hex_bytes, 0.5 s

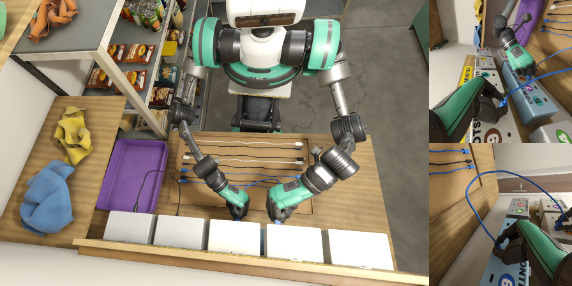R -33 824 90, -6 69 -72, 100 0 -9, 0, tips 19 38 124, 21 53 125, 6 44 64, -10 41 57, -21 40 52. L 82 662 68, -13 75 -65, 99 7 -12, 1, tips 17 -35 124, 16 -58 125, 6 -45 63, -10 -43 56, -22 -42 51. Base. Camera 1034, -13 90 41, 99 14 0

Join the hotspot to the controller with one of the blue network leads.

83182379C8047F67F4ECB7DF68785B7C89828608007FE8528077F68698007F08558037F280880080D7F9F7D7DD9AF8D17AA64C8E6800800800800800800800800800809800801
